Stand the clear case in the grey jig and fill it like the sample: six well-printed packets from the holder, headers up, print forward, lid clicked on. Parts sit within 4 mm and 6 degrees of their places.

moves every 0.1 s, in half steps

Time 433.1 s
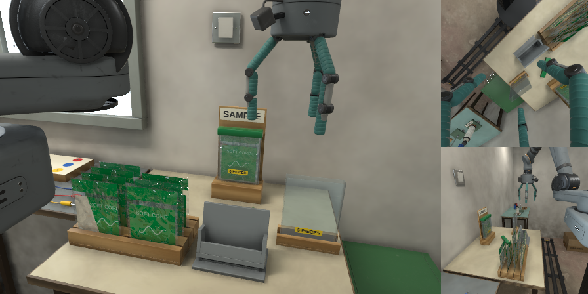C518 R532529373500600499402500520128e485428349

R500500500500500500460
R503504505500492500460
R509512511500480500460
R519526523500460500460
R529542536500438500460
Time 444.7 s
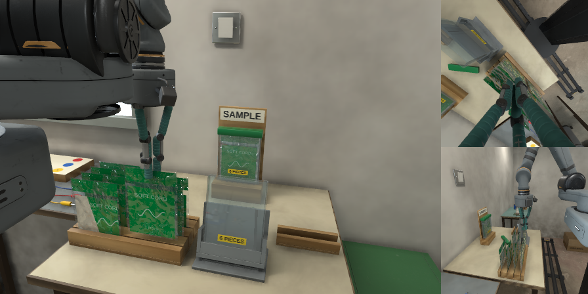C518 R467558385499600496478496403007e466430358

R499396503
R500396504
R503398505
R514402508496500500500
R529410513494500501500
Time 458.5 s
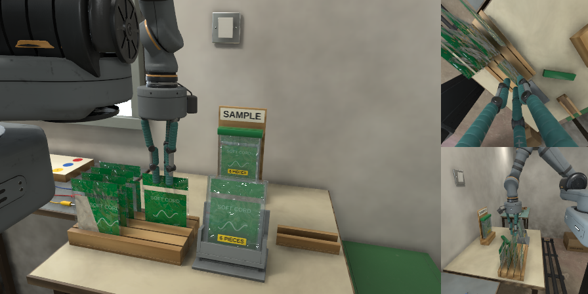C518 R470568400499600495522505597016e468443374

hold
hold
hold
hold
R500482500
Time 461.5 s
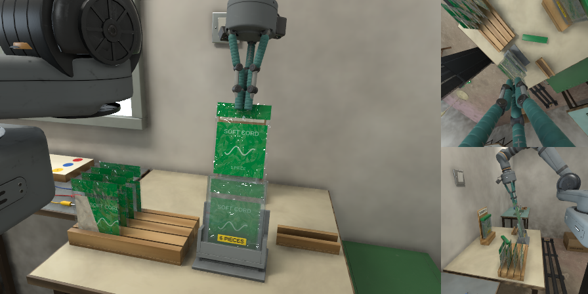C518 R513526398494596474521527594007e487439369

R498544489501502502500e511510491
R496558486e512514493
R497576480e512516497
R496586482502500499500e513522501
R496590482
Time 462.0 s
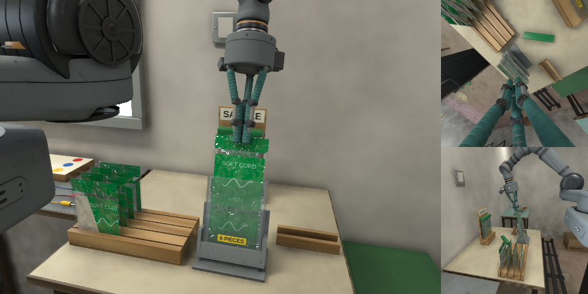C518 R512544393494596474522527594007e490444369

R496584482
R499562487
R499540491502500499514
R500518496500500500505
R499504498
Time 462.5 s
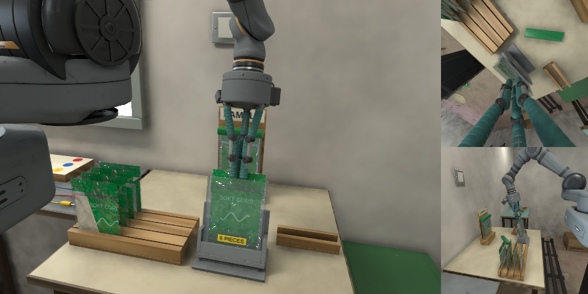C518 R511559390494596474522527594011e493449371

hold
hold
hold
hold
R499486506
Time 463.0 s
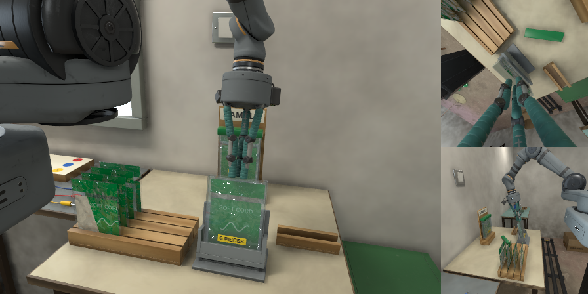C518 R511559390494596474522527594012e493449371

R492472510502500499517
R462470512504500500500
R429476511506500499500
R408484511506500499500
R398494510507500500500
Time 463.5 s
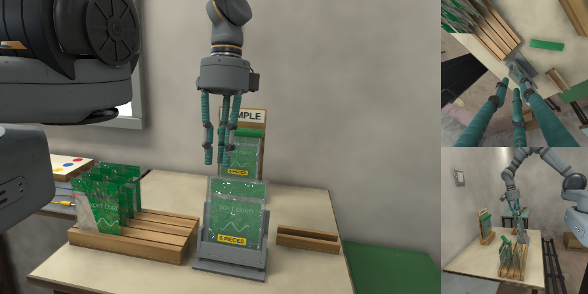C518 R497553393495598478522522595029e484442368

R398498510507500500500
R399500509509500499500e447486486
R397500508509500499500
R397498505507500500500
R397498508507500500500
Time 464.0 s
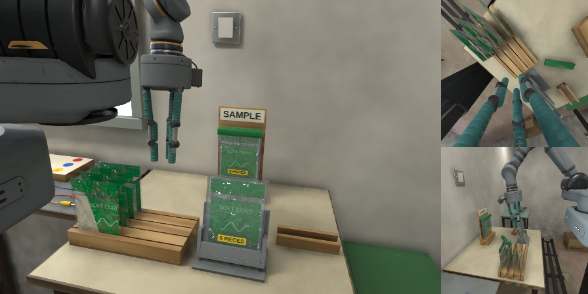C518 R469553396498599486522514597029e468437365

R397500513507500500500
R398500510507500500500
R398500507509500499500
R407512506507500500500
R425530504506500501500
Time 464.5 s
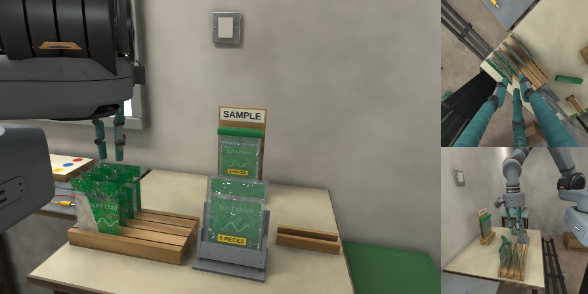C518 R444553398500600493522507597029e453435366

R454550503
R481560500503500501500e479536523
R494554499
R500538500
R501520502
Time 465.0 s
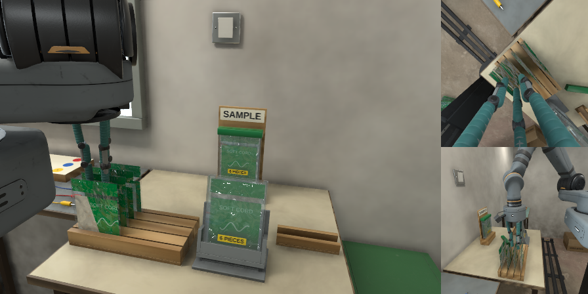C518 R435566399500600495522504597029e446443373

hold
R502500499
hold
hold
hold
R499500503500500500471
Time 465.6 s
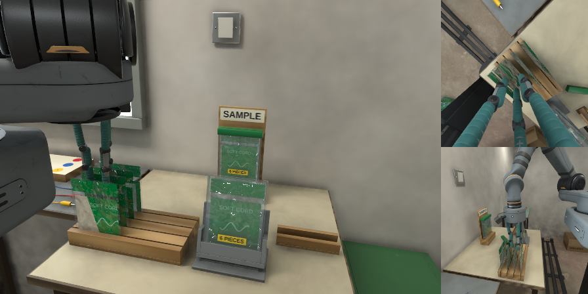C518 R435568399500600496522504597029e446443373

R501500506501500502500
hold
hold
hold
hold
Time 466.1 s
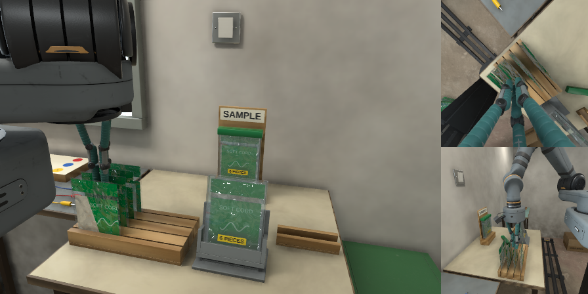C518 R436568400499600496522504597008e447444373

hold
hold
R500484500
R500462500
R501432502
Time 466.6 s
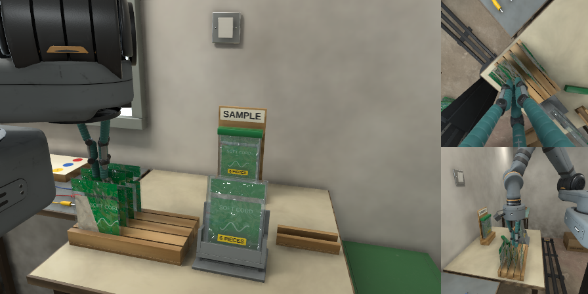C518 R436565400499600496522504597007e448441371

R501410502
R499398503
R500392504
R500392504
R503394505
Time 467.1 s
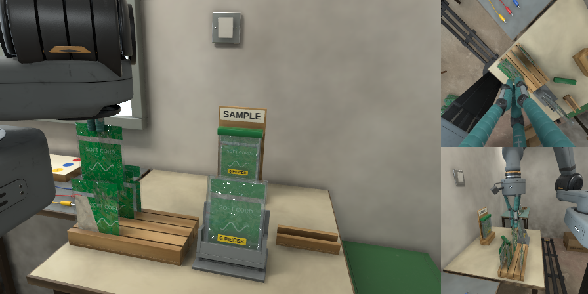C518 R436536401499600497522503597007e454429357

R521402503496498500500
R543414501493500500500
R574446501491500501500
R597478501491500501500
R609496500491500501500
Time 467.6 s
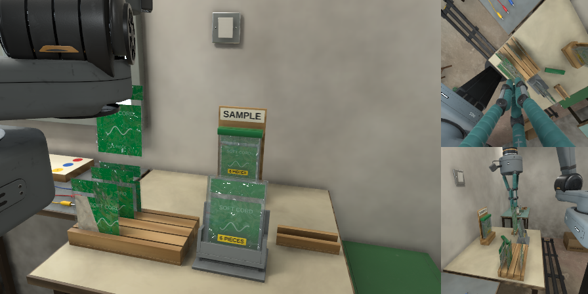C518 R451517401497600492522509597007e460426351

R610502499490500499500
R608502499490500499500
R610502499492500498500
R608504499493500500500
R609504498491500501500
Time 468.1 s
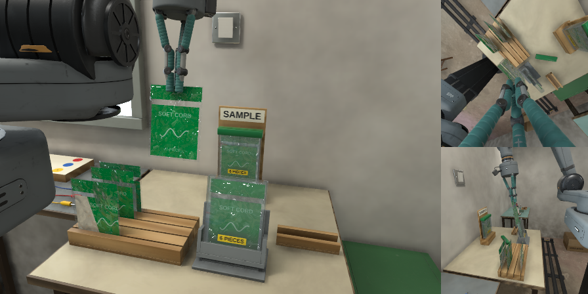C518 R481518400495598483522517596007e471430357

R610502499490500499500
R608502499492500498500
R603506499492500498500
R592510497493498500500
R559520496e538526516
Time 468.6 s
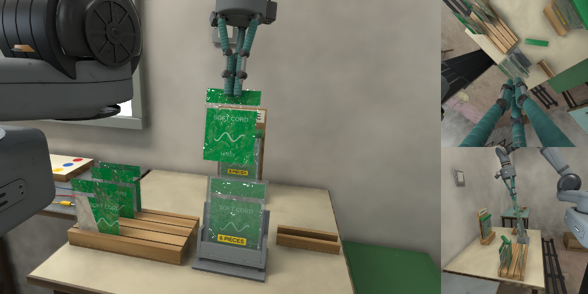C518 R507519399494597476522525594007e485438367

R525528494499500498500
R506520494
hold
hold
hold
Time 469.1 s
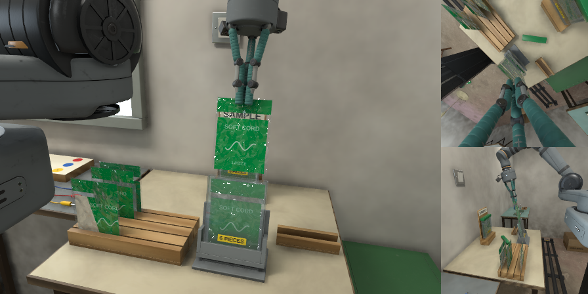C518 R513523398494597475521526594007e487440367

R499508498
R500516496
R499522494
R497530492
R498544489
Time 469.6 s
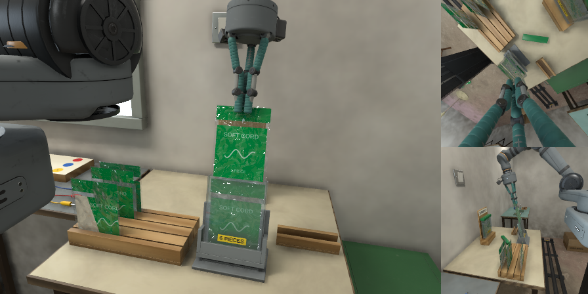C518 R513527397494596474521526594007e488440367

R499558487
R497574483500500500500
R494586480
R496590479
R497584480
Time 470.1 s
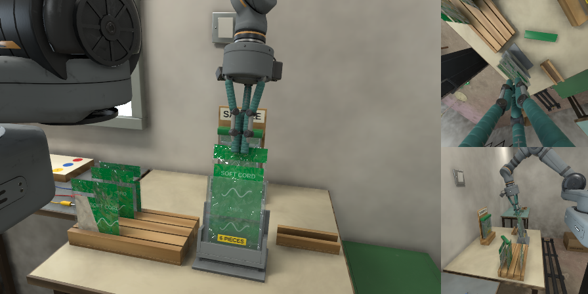C518 R511549392494596473521527594007e491446368

R498562485
R496538490502500499514
R498518497502500499505
hold
hold
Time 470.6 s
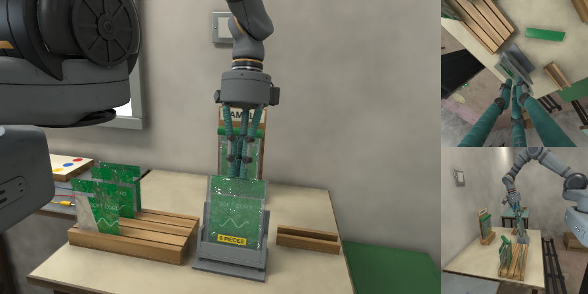C518 R511559389494596474521527594012e493449370

hold
hold
R499486503
R494472509500500500517
R463470516503500501500e476484492
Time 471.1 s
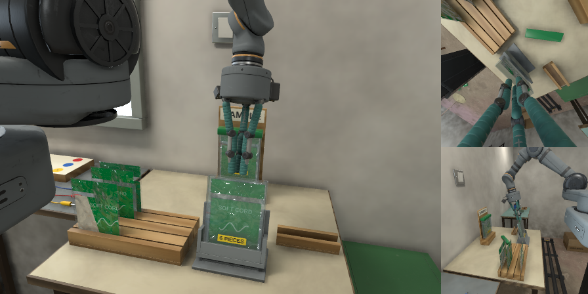C518 R510556390494597474521526594013e492448369

R431476522506500499500e458478489
R411486523508500497500e448478492
R401494522509500499500
R400498520507500500500
R402500521507500500500
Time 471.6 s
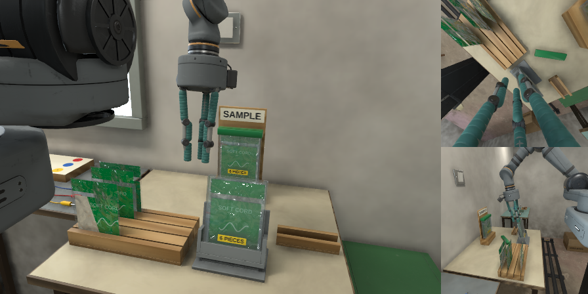C518 R487553397496598481522519596029e478442367

R401500522509500499500
R398498521509500499500
R398498521509500499500
R400500520507500500500
R401500522507500500500
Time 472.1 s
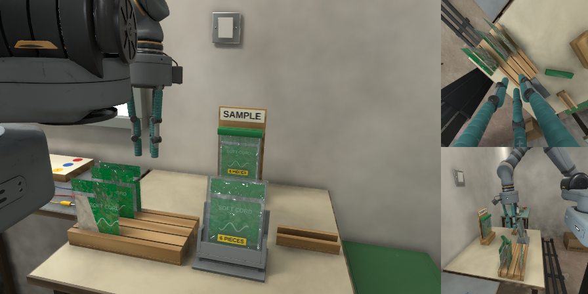C518 R459553403499599489522511597029e462439368

R403500523509500499500
R412514517509500499500
R426530513507500500500
R455550507e471530518
R480562503e483536522
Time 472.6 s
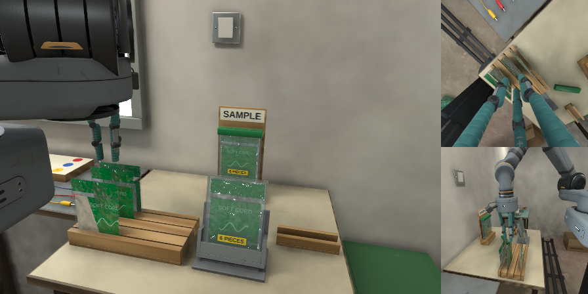C518 R438559408500600495522505597029e450442372

R497554499e493532519
R502538499
R502520499
hold
R500500500
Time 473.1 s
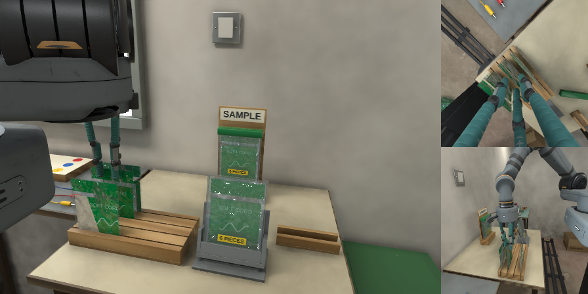C518 R437568407500600495522505597029e448447376

hold
R500500500500500500471
hold
R499500503
hold
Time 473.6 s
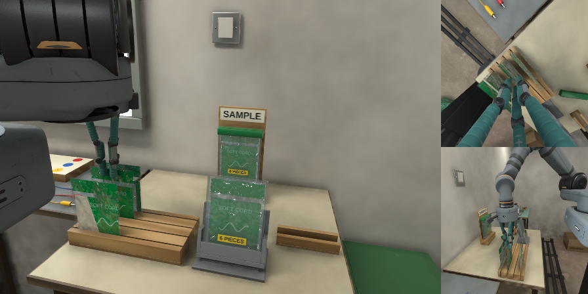C518 R437568408500600496522504597010e448447376

R501500502
hold
hold
R500484500
R500462500
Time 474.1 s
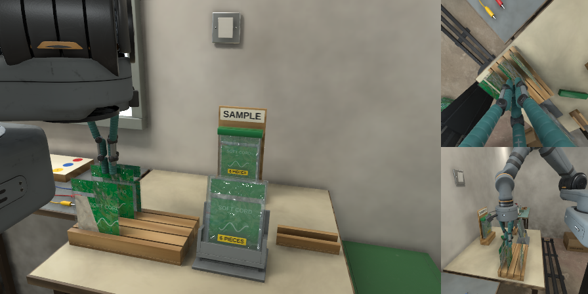C518 R437565408499600496522504597007e449447375

R501434502
R501410502500500500500
R499398503
R500394504
R500394504
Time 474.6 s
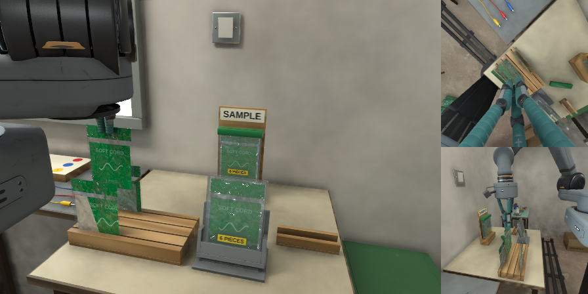C518 R438539409499600497522503597007e452434365

R504394502
R519400500497500499500
R539412499496500500500
R570444494491500501500
R595478490489500502500
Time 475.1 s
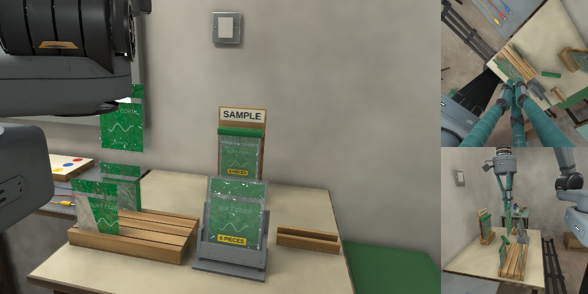C518 R446518408499600494522506597007e458428357

R607496487489500502500
R610502488491500501500
R607502487492500498500
R607502487490500499500
R607502487490500499500e546522516
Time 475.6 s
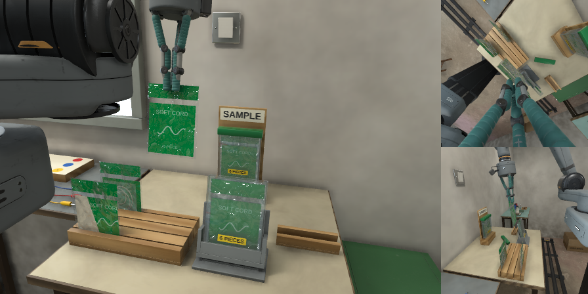C518 R479518404496599484522517596007e469430359

R607504487491500501500
R606504485493500500500
R606502488493500500500
R601506489490500499500
R590512489490500499500
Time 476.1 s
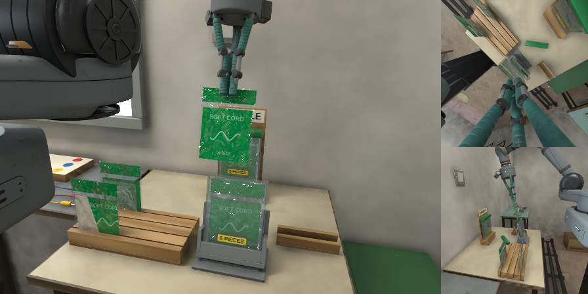C518 R507519400494597476522525594007e483437365

R558520487
R524526490
R503518493
hold
hold
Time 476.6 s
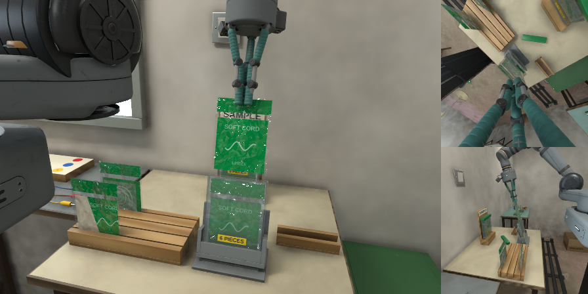C518 R513523398495597474522526594007e487440367

hold
R501508497499500503500
R500516496
R499522494
R497530492
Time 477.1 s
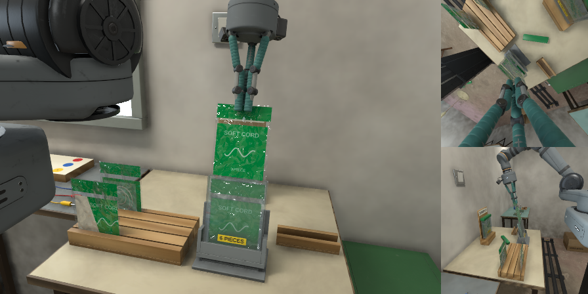C518 R513526397494596474521527594007e488440367

R497544488
R498558485
R497574483
R497586480e514530496
R496588479
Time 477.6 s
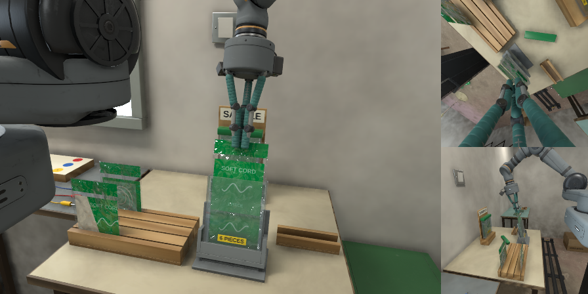C518 R511547392494596473521528594007e491445367

R496582479
R495562484
R496540490502500499514
R500518496502500499505
hold
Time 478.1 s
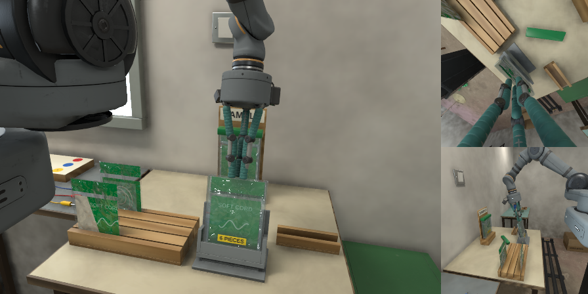C518 R511559389494596474521526594012e493451368

R500500500500500500500
hold
hold
hold
R498486504
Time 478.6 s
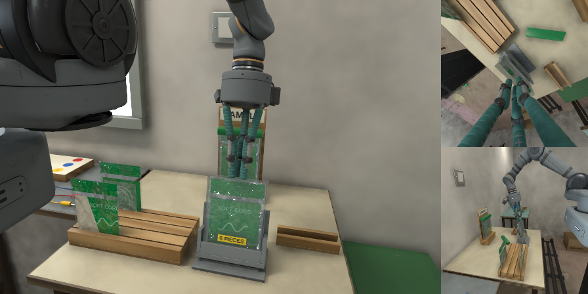C518 R511559389494596474521527594012e493451368

R492472510500500500517
R464470522504500500500
R434476530506500499500
R414486532506500499500
R404494534508500497500
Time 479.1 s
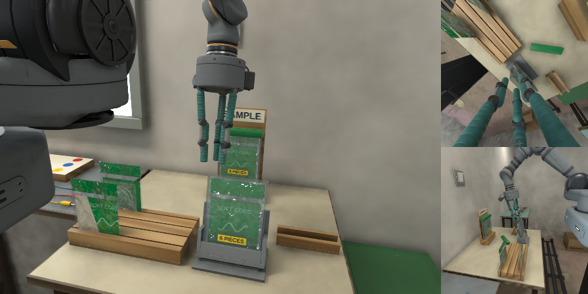C518 R498553395495597478522522595029e484445367

R402500533509500499500
R402500533509500499500
R402498533509500499500e448498504
R404498534507500500500
R404500532507500500500
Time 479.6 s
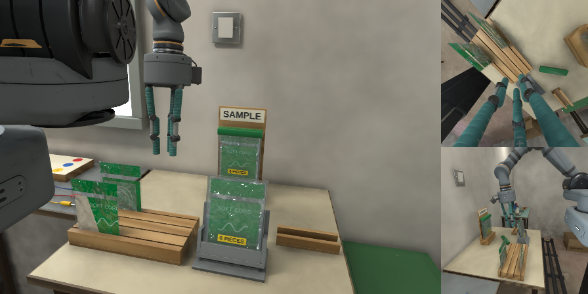C518 R469552406498599486522514597029e469443369

R402500533509500499500
R401500534509500499500
R405502533509500499500
R415514530509500499500
R428530524507500500500
